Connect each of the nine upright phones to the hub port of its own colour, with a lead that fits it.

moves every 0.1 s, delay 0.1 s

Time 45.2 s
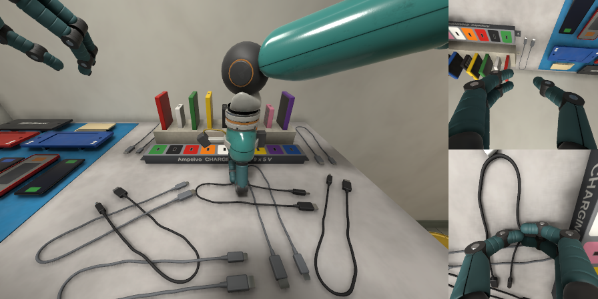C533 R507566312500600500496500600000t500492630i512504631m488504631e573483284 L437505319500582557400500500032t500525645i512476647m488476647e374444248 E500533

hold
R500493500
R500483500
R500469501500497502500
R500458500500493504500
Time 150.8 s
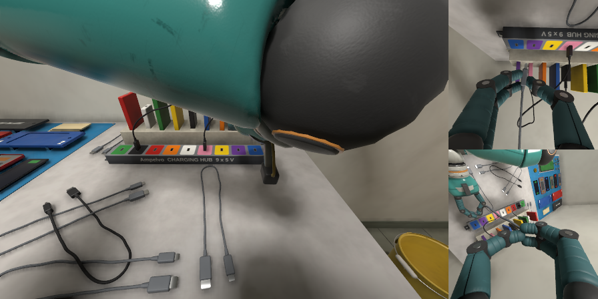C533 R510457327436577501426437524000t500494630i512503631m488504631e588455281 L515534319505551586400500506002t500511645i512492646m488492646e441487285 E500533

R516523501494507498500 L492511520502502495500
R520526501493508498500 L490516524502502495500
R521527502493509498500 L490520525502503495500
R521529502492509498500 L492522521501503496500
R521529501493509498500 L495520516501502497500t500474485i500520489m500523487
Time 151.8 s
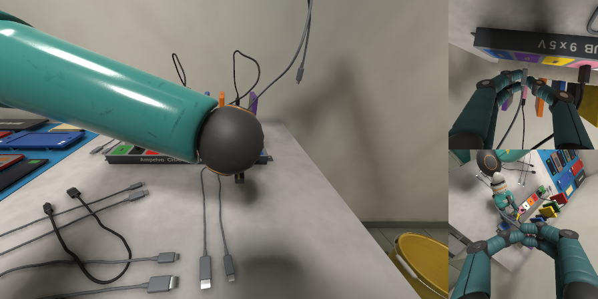C533 R530484328442581500434452558000t500494630i512503631m488504631e604468273 L510549334515547587401510512002t500511645i512492646m488492647e432493283 E500533

R509512501497504499500 L500500500
R504506500
hold
hold
hold
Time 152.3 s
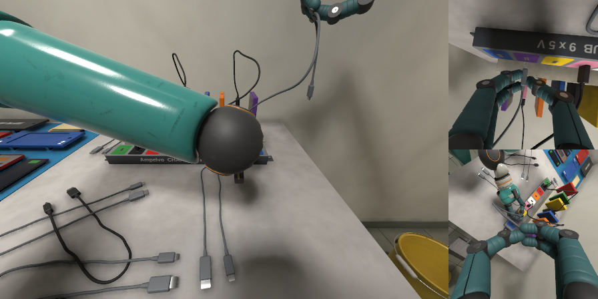C533 R534491328443582500437456565000t500494630i512503631m488504631e607471271 L510549335515547587401510512002t500511645i512492646m488492647e431493283 E500533

hold
hold
hold
L501501500499501499500
L501503500
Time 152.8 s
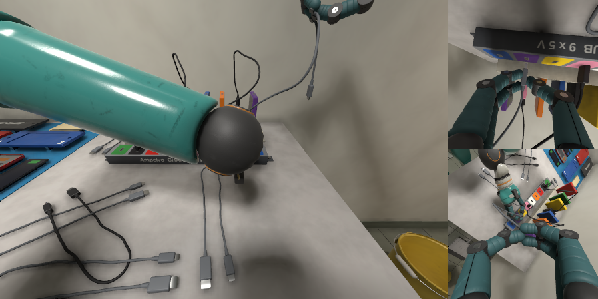C533 R534490328443582500437456564000t500494630i512503631m488504631e607471271 L510549335515547587401510512002t500511645i512492646m488492647e431493283 E500533

L500504500499501499500
L500504500t500479487m500512493
L500504500
L500504500
L500505500
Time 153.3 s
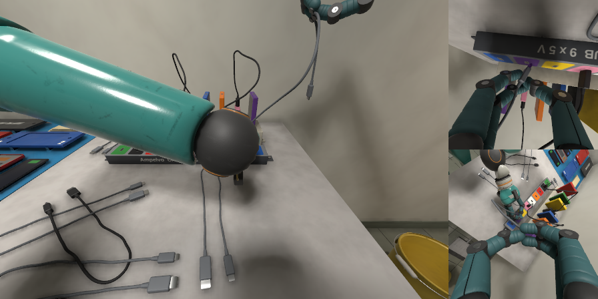C533 R534490328443582500437456564000t500494630i512503631m488504631e607471271 L510550335517548586402511513000t500507643i512491646m488502643e431494282 E500533

L500507500t500476486i500523488m500514492
Lt500474483i500526486m500517490
L498506500t500471480i500528483m500519488
Li500529483
hold
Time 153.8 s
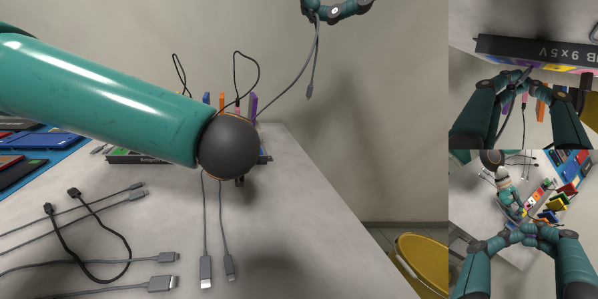C533 R534491328443582500437456564000t500494630i512503631m488504631e607471271 L511551335517547586402511513000t500505642i512491646m488501643e431495282 E500533

Lt500473481
hold
hold
hold
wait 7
L498508501
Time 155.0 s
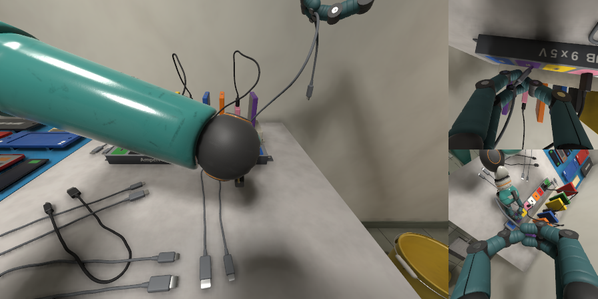C533 R534490328443582500437456564000t500494630i512503631m488504631e607471271 L511551334517547586402511514000t500504642i512491647m488502642e431495282 E500533

L497512501
L497515501
L497518500
L496518500
hold
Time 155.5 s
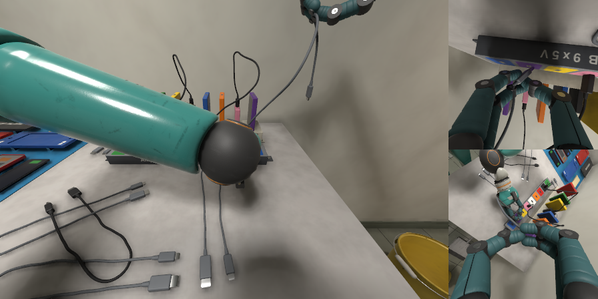C533 R534491328443582500437456564000t500494630i512503631m488504631e607471271 L511552335517545587402511514000t500504641i512490647m488501642e432496282 E500533

L496512500
L496507500
R500498502 L496507500
hold
hold
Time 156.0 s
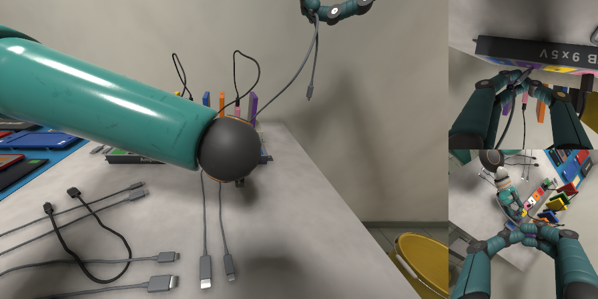C533 R534491328443582500437456565000t500494630i512503631m488504631e607471271 L511551335517547587402511514000t500504641i512490647m488502642e432496282 E500533

hold
hold
hold
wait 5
R496497501501499500500
R492492501503497501500
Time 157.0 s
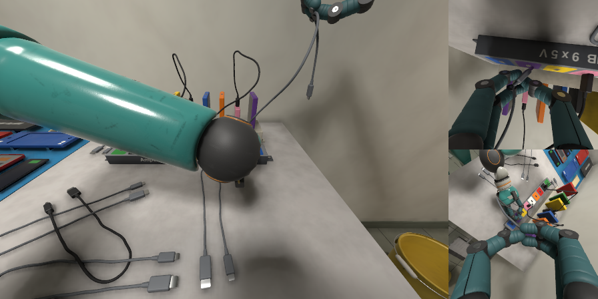C533 R534490328443582500437456564000t500494630i512503631m488504631e607470271 L511551335517547587402511514000t500504641i512490647m488502642e431496282 E500533

R485485500505493502500
R479481500506491502500 L497507500
R475477500507490502500 L497504500
R475476500508489502500 L497500500
R475475500509489503500 L498494500499500501500
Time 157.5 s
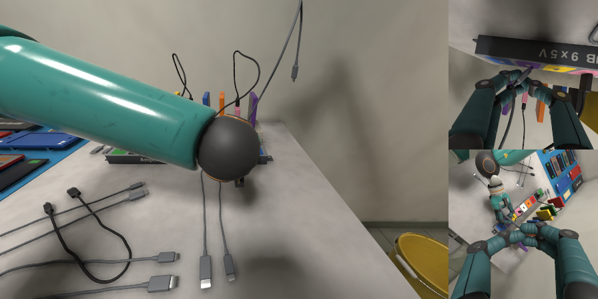C533 R524480328440580500431448550000t500494630i512503631m488504631e602468275 L511551334517547586402511514000t500504641i512490647m488502642e431495282 E500533

R475475500509489503500 L499487499499501502500e498487505
R475476499508490503500 L501483494499502503500e499483505
R477479499507491503500 L502487488499503505500
R483483499506493502500 L503492485499504506500
R489491500504495501500 L503498484499504506500
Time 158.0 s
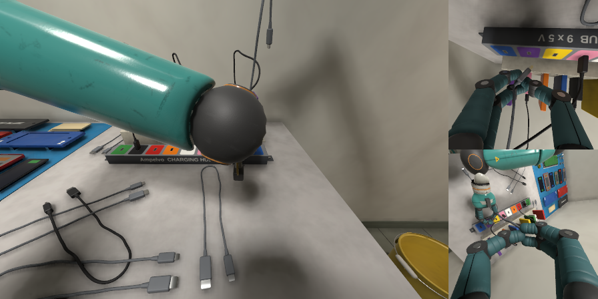C533 R511467327436577501426438527000t500494630i512503631m488504631e592462280 L511545331517549585402505517000t500504642i512490647m488502642e431490284 E500533

R495496500 L502500487499503504500
L501501490499502503500
R501501501500500500500
hold
hold
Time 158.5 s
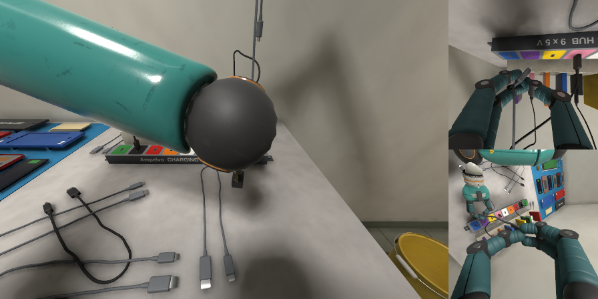C533 R509465327436576501426437523000t500494630i512503631m488504631e590461281 L511544326518551584402500521000t500504642i512490647m488502642e431488284 E500533

R500501500
hold
hold
hold
R500502501 L501502500
hold
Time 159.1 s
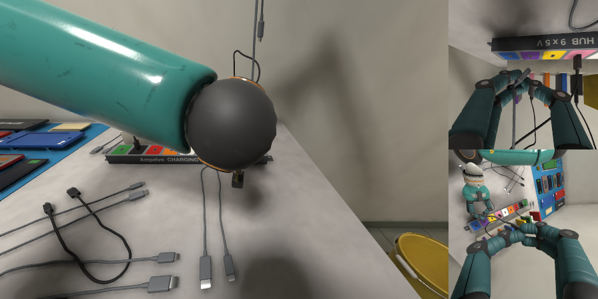C533 R509466327436577501426437523000t500494630i512503631m488504631e590461280 L511544326518552584402500521000t500504642i512490647m488502642e431488284 E500533

hold
R500500500
hold
Lt500477484i500526485m500514491
Lt500493495i500511493m500499498
Lt500513503i500493499m500481504
Lt500520504i500487500m500475504
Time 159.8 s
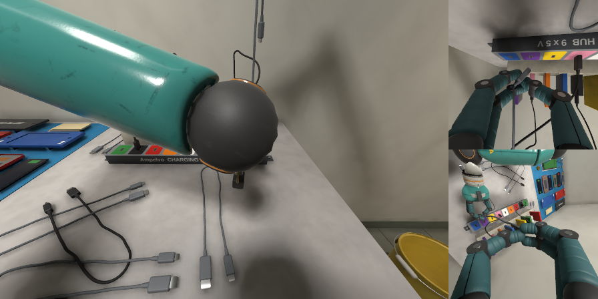C533 R509466327436577501426437523000t500494630i512503631m488504631e590461280 L512545326518552584402500521000t500505642i512490647m488501642e431488284 E500533

Lt500522504i500486500m500476504
Lt500513502i500488500m500482502
Lt500504500i500492500m500488501
Li500495500
Lt500499500
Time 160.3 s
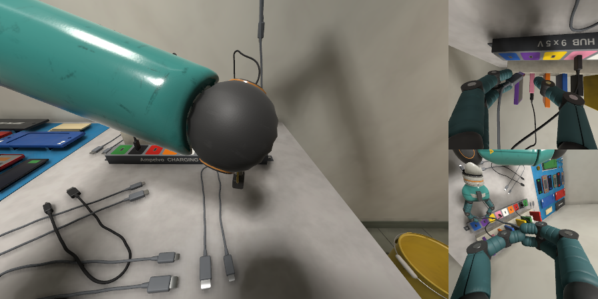C533 R509466327436577501426437523000t500494630i512503631m488504631e590461281 L512545326518552584402500521036t500526645i512473646m488473647e431488284 E500533

Li500500501m500499500
Li500502500m500501500
Li500503500m500503500
Li500504500m500504500
Li500504500m500504500
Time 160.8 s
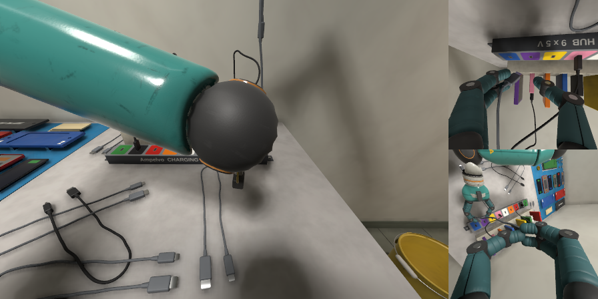C533 R509466327436577501426437523000t500494630i512503631m488504631e590461281 L512545326518552584402500521037t500525645i512472647m488471647e431488284 E500533

Li500504500m500504500
hold
Lm500502500
hold
Lm500501500
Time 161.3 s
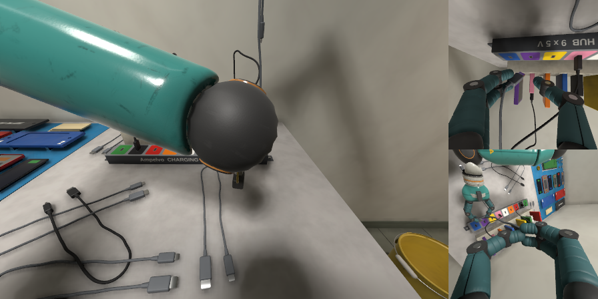C533 R509466327436577501426437523000t500494630i512503631m488504631e590461281 L512545326518552584402500521032t500525645i512477646m488476647e431488284 E500533

hold
hold
hold
hold
L500499500
Li500499501m500499500
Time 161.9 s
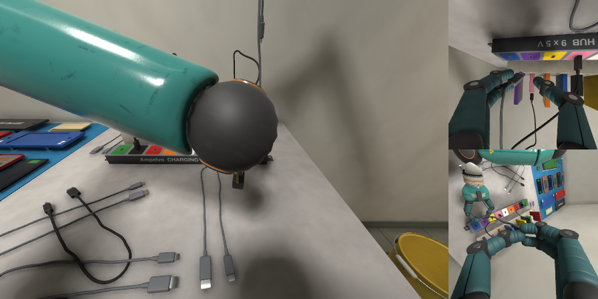C533 R509466327436577501426437523000t500494630i512503631m488504631e590461281 L512545326518552584402500521031t500525645i512477646m488477647e431488284 E500533

hold
hold
hold
L500501498
L501502494
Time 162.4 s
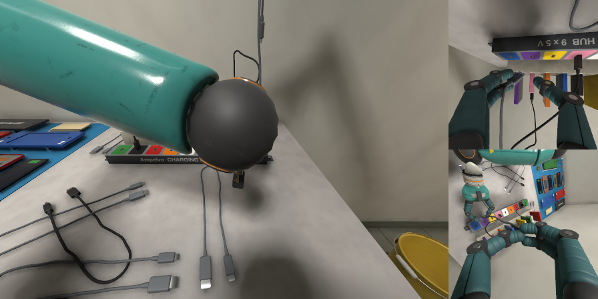C533 R509466327436577501426437523000t500494630i512503631m488504631e590461281 L512544326518552584402500521032t500525645i512476647m488476647e431488284 E500533

L502503490i500500499
L503503487
L504504485i500500499
L504504486
L503503489
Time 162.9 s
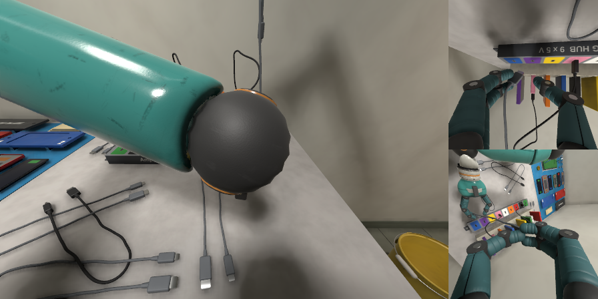C533 R509466327436577501426437523000t500494630i512503631m488504631e590461281 L513546320518552584402500521032t500525645i512476646m488476647e433490284 E500533

L502501493
hold
hold
hold
hold
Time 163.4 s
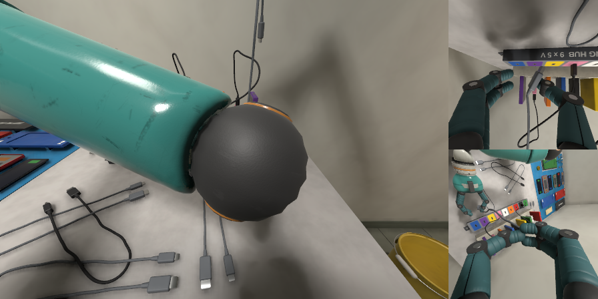C533 R509466327436577501426437523000t500494630i512503631m488504631e590461281 L513546317518552584402500521032t500525645i512476646m488476647e434492283 E500533

hold
hold
hold
hold
hold
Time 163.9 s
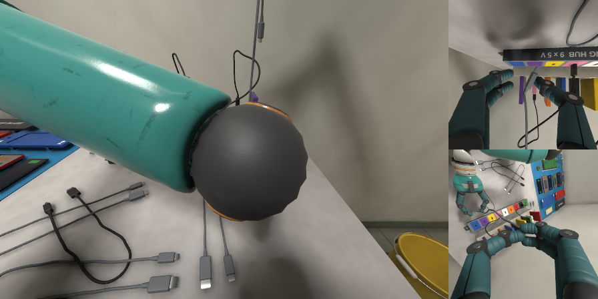C533 R509466327436577501426437523000t500494630i512503631m488504631e590461281 L514546317518552584402500521032t500525645i512476646m488476647e434492283 E500533

hold
hold
hold
hold
hold
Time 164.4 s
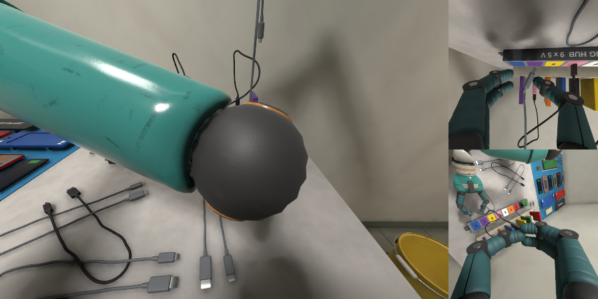C533 R509466327436577501426437523000t500494630i512503631m488504631e590461281 L514546317518552584402500521032t500525645i512476646m488476647e434492283 E500533

hold
hold
hold
hold
hold
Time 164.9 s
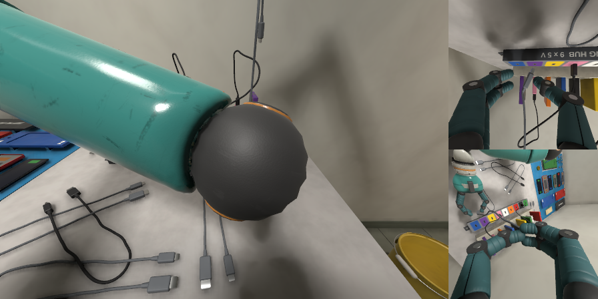C533 R509466327436577501426437523000t500494630i512503631m488504631e590461281 L514546317518552584402500521032t500525645i512476646m488476647e434492283 E500533

hold
hold
hold
hold
hold
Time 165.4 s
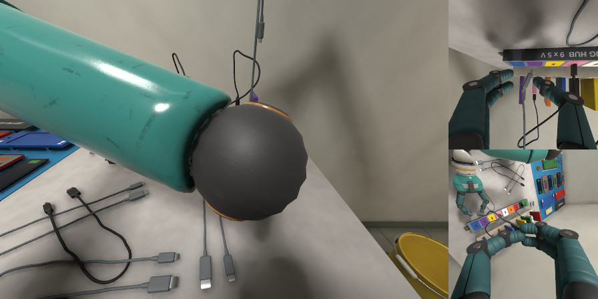C533 R509466327436577501426437523000t500494630i512503631m488504631e590461281 L514546317518552584402500521032t500525645i512476646m488476647e434492283 E500533

hold
hold
hold
hold
R500497500
R500493500
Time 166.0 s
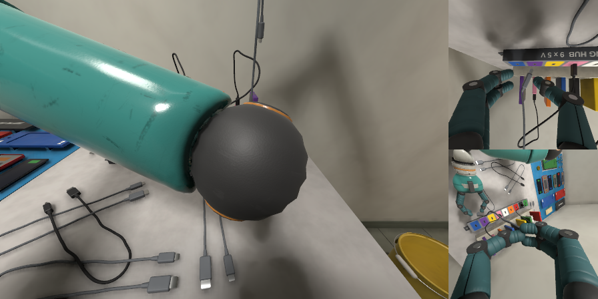C533 R509466327436577501426437523000t500494630i512503631m488504631e590461281 L514546317518552584402500521032t500525645i512476646m488476647e434492283 E500533

R500488500
R500485500
R500486500
R500491499
R500496500
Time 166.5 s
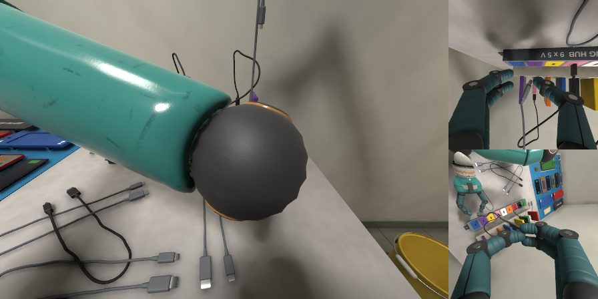C533 R509460328436577501426437523000t500494630i512503631m488504631e588457281 L514546317518552584402500521032t500525645i512476646m488476647e434492283 E500533

hold
hold
hold
hold
hold
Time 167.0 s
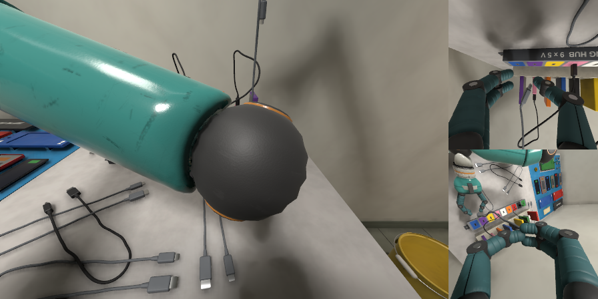C533 R509459328436577501426437523000t500494630i512503631m488504631e588457281 L514546317518552584402500521032t500525645i512476646m488476647e434492283 E500533

hold
L500496498500500503500e505493503
L501490496499500507500
L503484497498501512500
R500499499 L503481500497502517500
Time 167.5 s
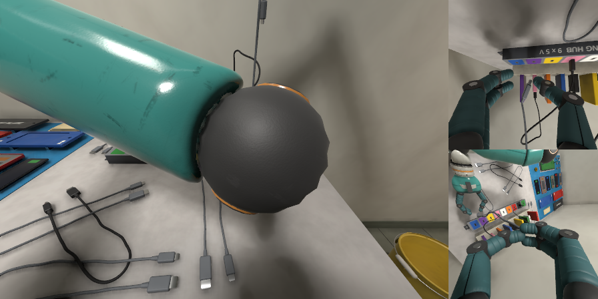C533 R509459328436577500426437523000t500494630i512503631m488504631e588457281 L514544316514553583402493521032t500525645i512476646m488476647e436489284 E500533

L502484506497502519500
L501489511496501518500
L501495513497501514500
L500499512498501509500
L500501507499501505500
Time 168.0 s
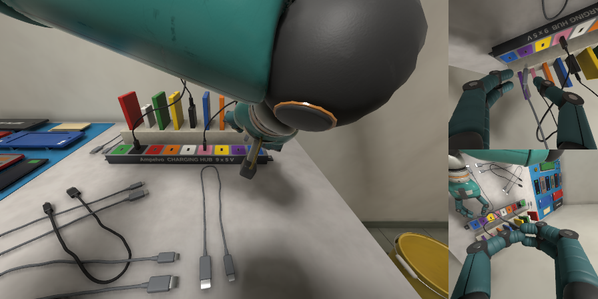C533 R509459327436577501426437523000t500494630i512503631m488504631e588457281 L514538321500560580409466525032t500525645i512476646m488476647e444479287 E500533

hold
L500500500500500500500
hold
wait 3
L500501502t500495500i500504500m500505500
L500501503
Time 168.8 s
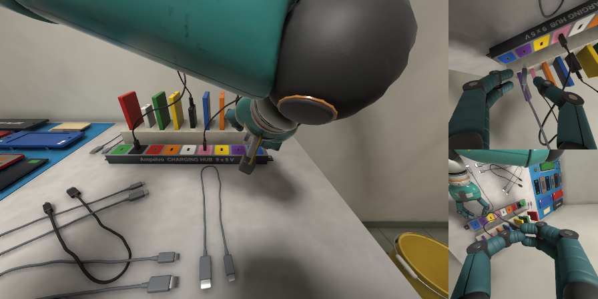C533 R509459327436577501426437523000t500494630i512503631m488504631e588457281 L514538322499560580410464526032t500525645i512476646m488476647e445478287 E500533

Lt500495500i500504500m500505500
L500500501t500495500i500504500m500505500
Lt500495500i500504500m500505500
Lt500495500i500504500m500505500
Lt500495500i500504500m500505500
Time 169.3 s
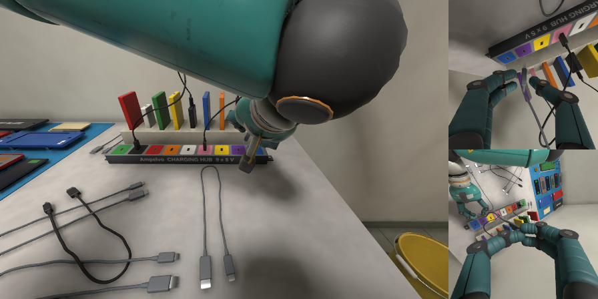C533 R509459327436577501426437523000t500494630i512503631m488504631e588457281 L514538323499560580410464526018t500517645i512482646m488483647e445478287 E500533

Lt500495500i500504500m500505500
Lt500495500i500504500m500506500
Lt500495500i500504500m500506500
Lt500501500i500504500m500501499
Lt500493497i500504498m500506497
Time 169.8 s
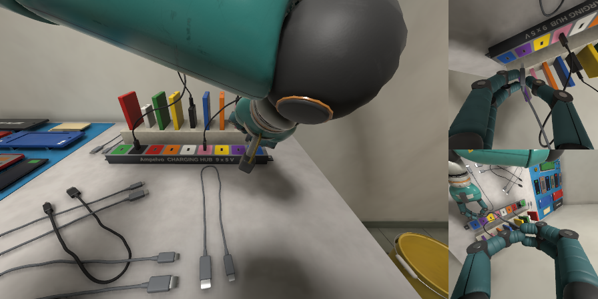C533 R509459327436577501426437523000t500494630i512503631m488504631e588457281 L514538323499560580410464526006t500511646i512487647m488490648e445478287 E500533

Lt500479488i500514493m500517491
Lt500467479i500523488m500526486
Lt500466476i500526486m500529484
Lt500467477
Lt500475482i500528484m500520488
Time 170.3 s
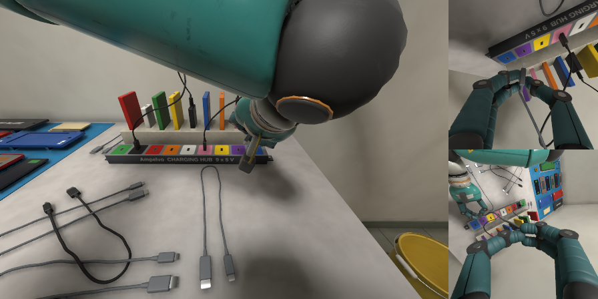C533 R509459327436577501426437523000t500494630i512503631m488504631e588457281 L514538323499560580410464526000t500503642i512489646m488498643e445478287 E500533

Lt500475483i500529484
hold
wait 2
Lt500487493i500516493m500510495
Lt500500499i500501500m500501500
Lt500501500i500499500m500499500
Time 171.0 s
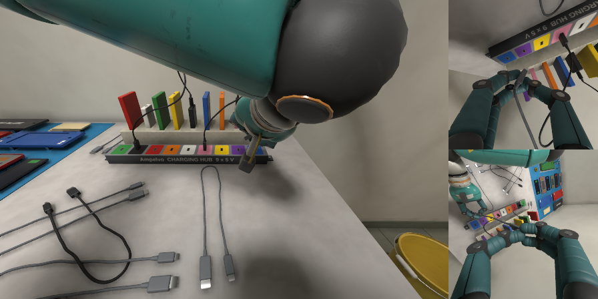C533 R509459327436577501426437523000t500494630i512503631m488504631e588457281 L514538323499560580410464526000t500503642i512488646m488499643e445478287 E500533

Lt500502500i500498500m500498500
Lt500502500i500497500m500496500
Lt500509501i500493500m500488501
Lt500511502i500491500m500486502
Lt500510502i500494500m500488502
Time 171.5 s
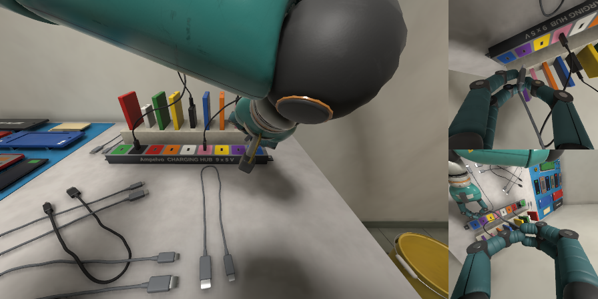C533 R509459327436577501426437523000t500494630i512503631m488504631e588457281 L514538323499560580410464526003t500509643i512483646m488494644e445478287 E500533

Lt500507502i500499500m500492502
Li500502500
hold
hold
Lt500501500m500499500
